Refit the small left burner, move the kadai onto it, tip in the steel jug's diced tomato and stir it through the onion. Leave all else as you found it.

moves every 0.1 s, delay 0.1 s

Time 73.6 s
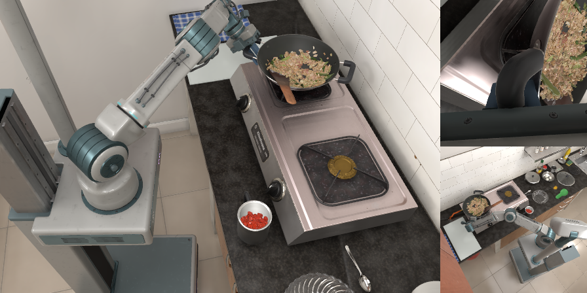C552 R532738532564573475568432475017e484666465

hold
hold
hold
hold
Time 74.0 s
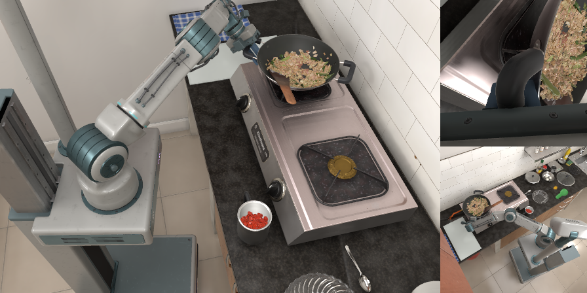C552 R532738532564573475568432475017e484666465

hold
hold
hold
hold
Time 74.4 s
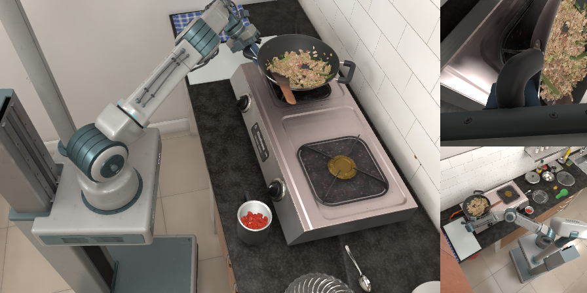C552 R532738532564573475568432475017e484666465

hold
hold
hold
hold
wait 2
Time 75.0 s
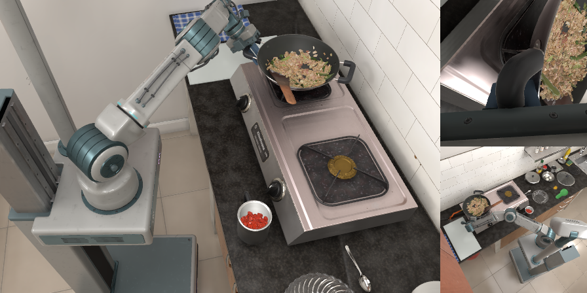C552 R532738532564573475568432475017e484666465

hold
hold
hold
hold
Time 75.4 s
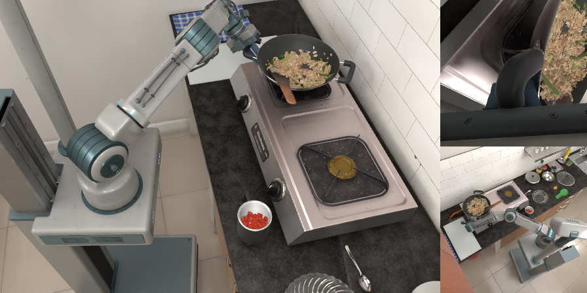C552 R532738532564573475568432475017e484666465

hold
hold
hold
hold
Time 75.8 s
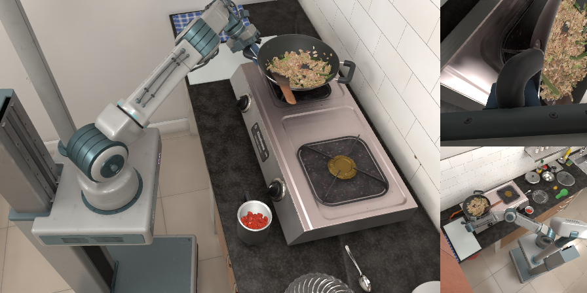C552 R532738532564573475568432475017e484666465

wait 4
R501496499
R504495498
R507495497
R508496496
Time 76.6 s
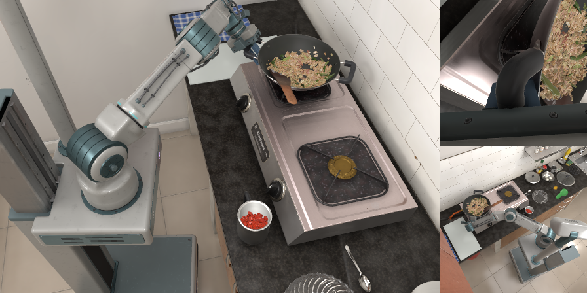C552 R534737532563573475569432475017e484666464

R505498497
R503499498
R501501499
R500501499
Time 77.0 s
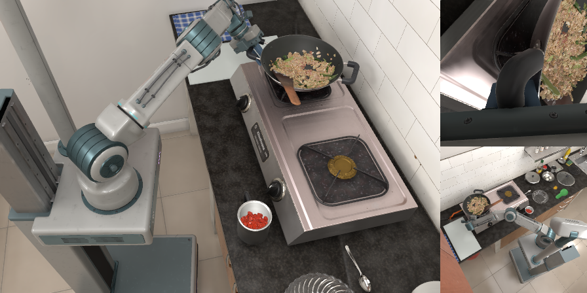C552 R535738532564572474568431475017e484667464

hold
hold
hold
R500499500
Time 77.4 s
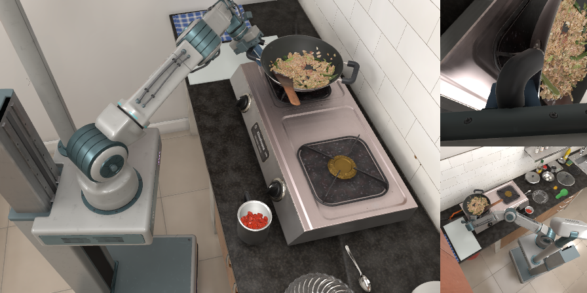C552 R535738532565572475567431475017e484667464

hold
hold
hold
hold
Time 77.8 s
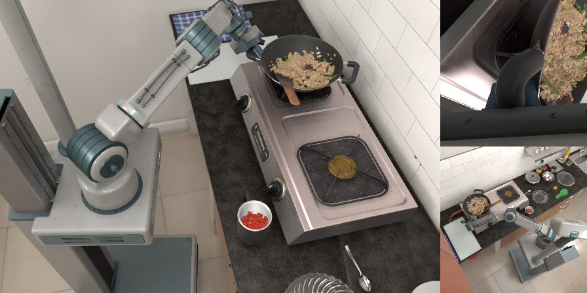C552 R535738532565572474567431474017e484667465

hold
hold
hold
R499499499499500500510
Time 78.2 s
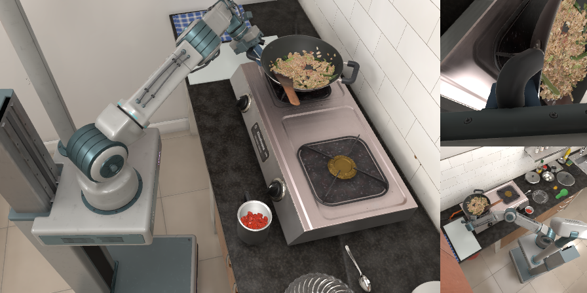C552 R535738532565572474567431474017e484667465

R498503500504500509508
R497504501507500514500
R496505501507500515500
R494503503506500514507
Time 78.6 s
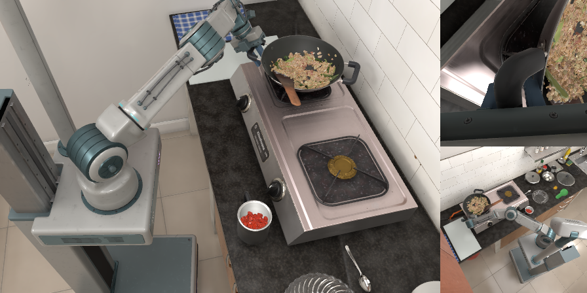C552 R534740532551584480578445470025e488666461

R488489505504500509500
R484472506
R480464508
R480465507500500500522e491484501
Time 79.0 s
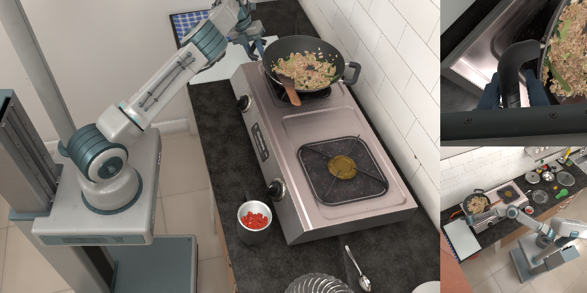C552 R526729535545588483582452468047e487661459

R480471499501504498500e493482497
R479480489502508494500e494477492
R478493475503514490500e496474487
R478505462504520487500e497474484
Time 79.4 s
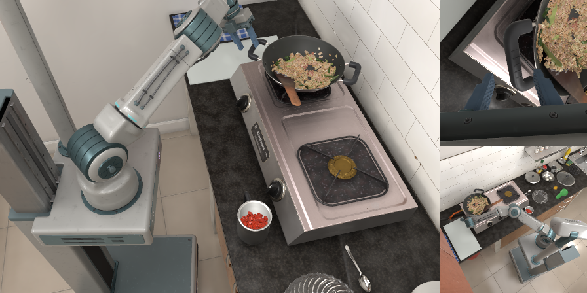C552 R518722530550585481574447458054e484651456

R481510453505523485500
R484509451505523484500
R488508449505523485500
R492509448505523485500
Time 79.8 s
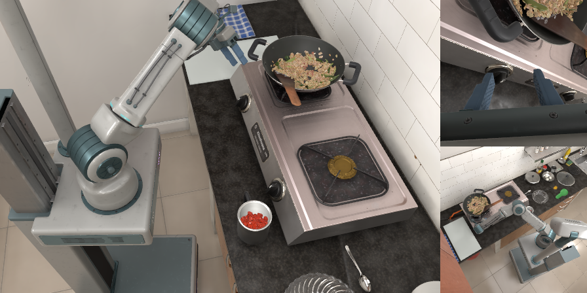C552 R512727509559575469542439433054e482641450

R494509446505523485500e498488489
R494509446505523485500e500490490
R496509446505523485500e500492492
R498510447505523485500e501495493
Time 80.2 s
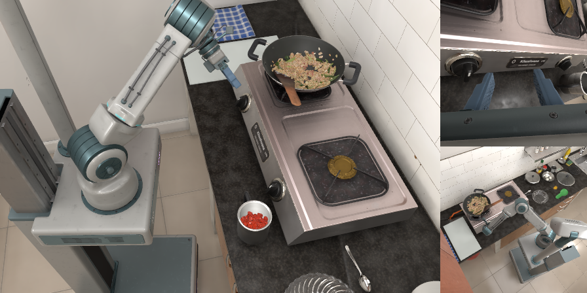C552 R510731486561565455503441419054e481636445

R499511447505523485500e502497493
R500511447505523484500e504499493
R501511447505523484500
R502512447505523485500
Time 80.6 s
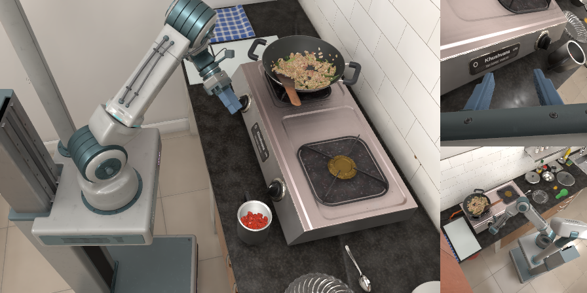C552 R511736460555555437458454422054e483635442

R503512448506523485500
R503513448506522485500
R503513448505522485500
R503513448505523485500
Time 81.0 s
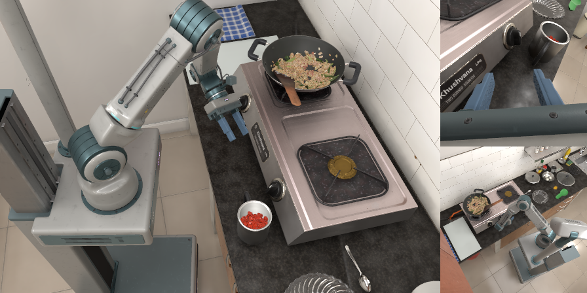C552 R513742437543550425426473439054e487636438

R504513449506523485500e515504483
R504513449506522485500e516504481
R505513448505522485500
R505512453505521486500
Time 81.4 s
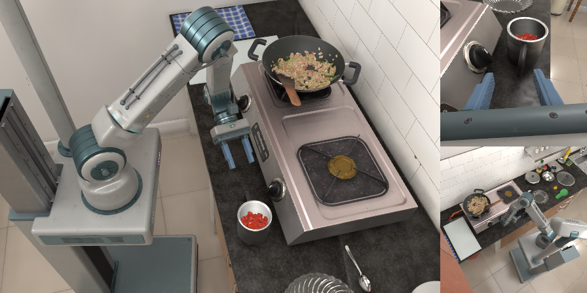C552 R515747417530549418407494463054e493638431

R503507471503513492500
R500502490501505497500
R499500500
hold
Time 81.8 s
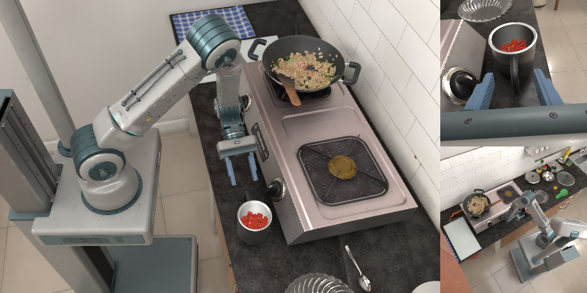C552 R515749410523550416403502475054e495638428

hold
hold
hold
hold
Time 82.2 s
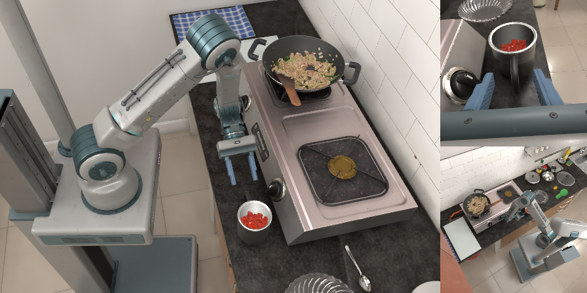C552 R516749410523550416403502475054e495638428

hold
hold
hold
R502508494500500501500
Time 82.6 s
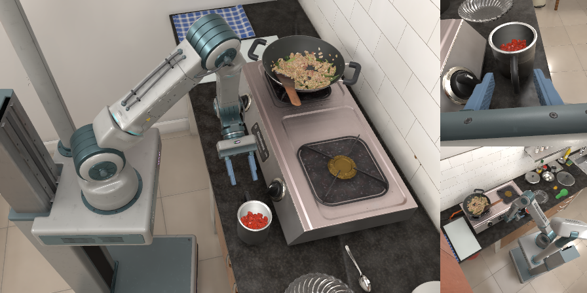C552 R516749410523550416403502474054e495638428

R503515487
R504519484
R504518485
R503518486501500501500
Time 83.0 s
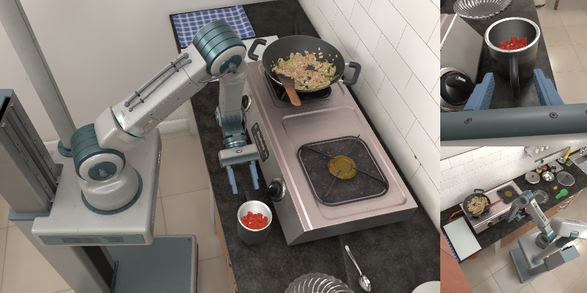C552 R517756404522550416403501475054e499644427

R503517486501501501500
R503514489
R502509493
hold
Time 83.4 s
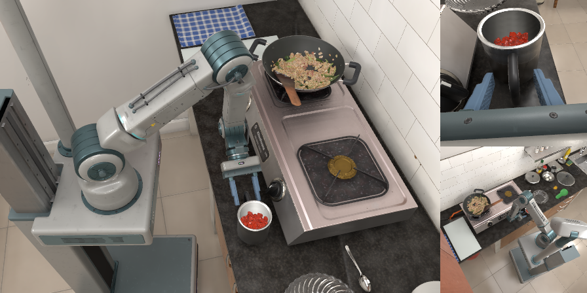C552 R518762399521550416403500476054e502648426

R500501499
hold
R500500500500500500460
R500500500500500500460
R500500500500500500460
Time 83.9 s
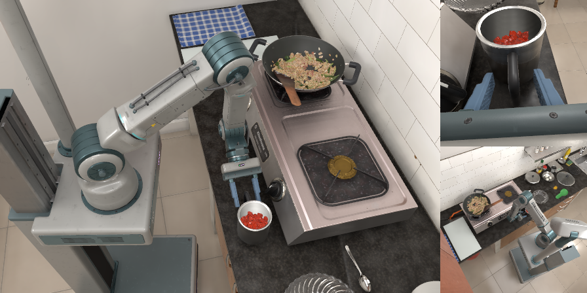C552 R519762399521550416403500476017e503648426

R500500500500500500482
hold
hold
R500493500
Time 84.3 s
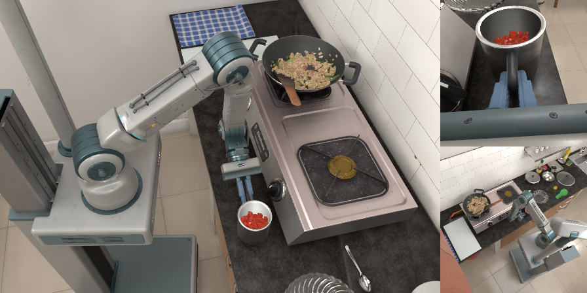C552 R519762399521550416403501476011e503648426

R500481500
R500472499e489477490
R499469499
R500476500
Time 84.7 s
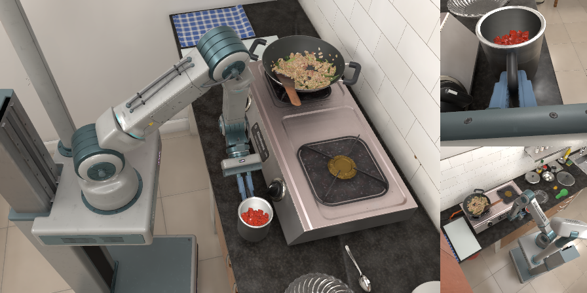C552 R518754399521551417403500475011e498640422

R500487500
hold
hold
R500499500498500500500
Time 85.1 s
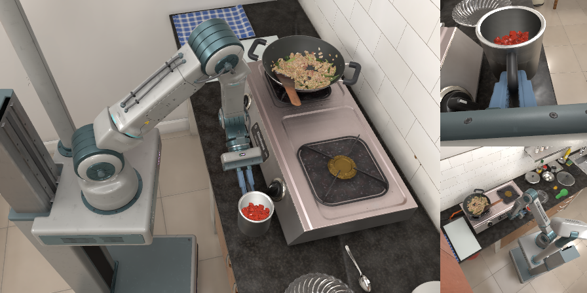C552 R519750399521551417403500475011e497637421

hold
hold
R508479511495489501500
R516459523492479503500
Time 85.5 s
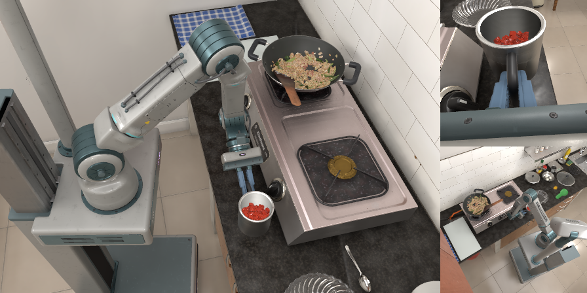C552 R520747401526549417405498470011e495636423

R518450530490475503500
R517451529490475503500
R518451528490476503500
R518451528491476503500
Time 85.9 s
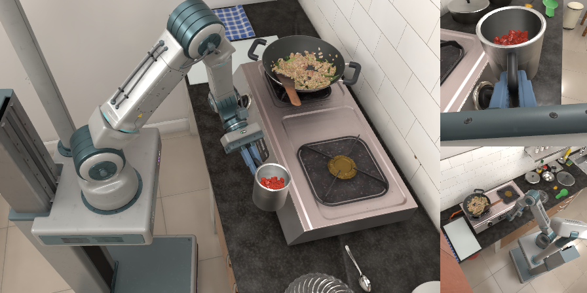C552 R527729412551541424420489441011e481623424

R520454531491475503500
R521457532490475503500
R524462535490476502500
R527467537491476502500
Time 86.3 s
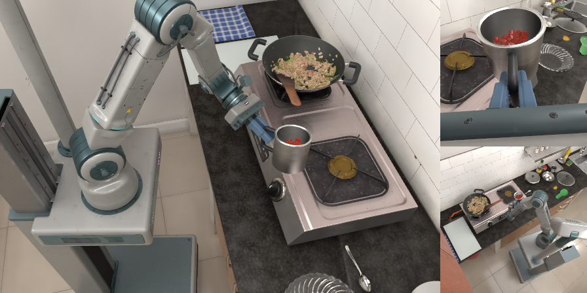C552 R536708428576535446452474416011e469613420

R530472540491475503500
R532477542491475503500
R534481544491475503500
R535484545492475503500e504501493
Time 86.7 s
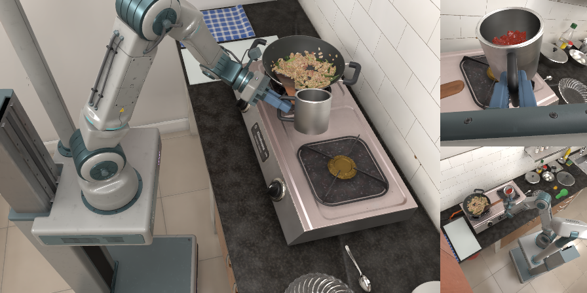C552 R549698446590534473487461409011e465610417

R536489545492475503500
R536493545492475503500
R536498547492475503500
R535501546492475503500
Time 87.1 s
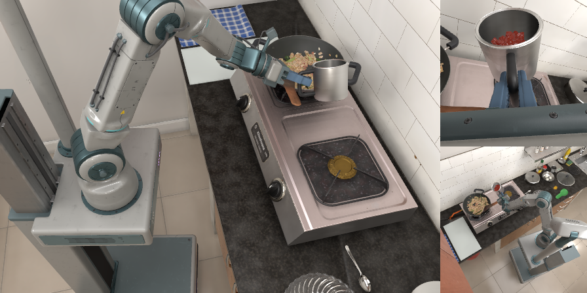C552 R562694464593537500519451415011e469613416

R534504546492475503500
R532506544491476502500
R525507534488479499500
R516506522485483495500
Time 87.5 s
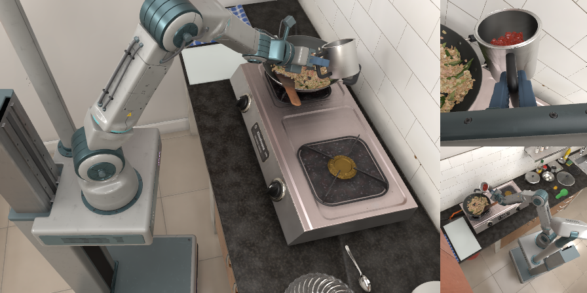C552 R577697485586543529551439439011e478619418

R508504512482487491500
R503503506480489488500
R501502504480490487500
R501500503481491487500
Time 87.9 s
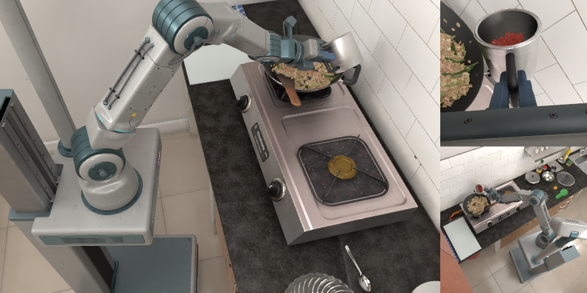C552 R579699489586538533548418470011e480621422

R500499504482492488500
R498498505482493488500
R497498505482493489500
R497496506483493489500
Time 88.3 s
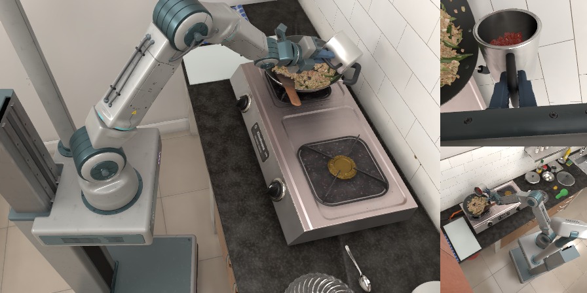C552 R579698491588532534535406499011e479622426

R496496507484494489500
R495495507485495489500
R495495507485495490500
R495495507486496490500
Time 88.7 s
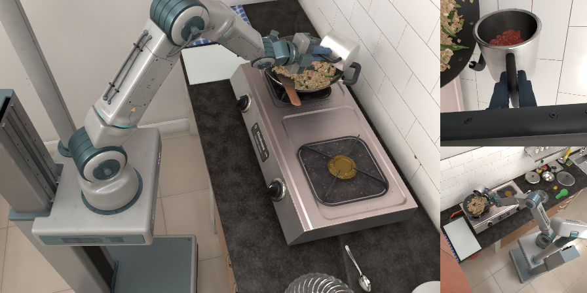C552 R577697494590527535519405524010e477622430

R495496507487496491500
R494496507487496492500
R493495507487496492500
R493495507487497492500
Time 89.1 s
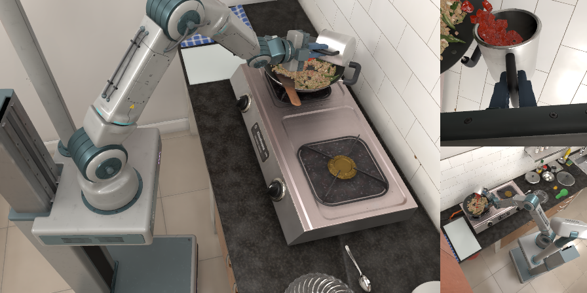C552 R574696497591523535506410544010e474623434

R493496508488497492500
R493496508488497492500
R492497507487498493500
R490497508487498492500
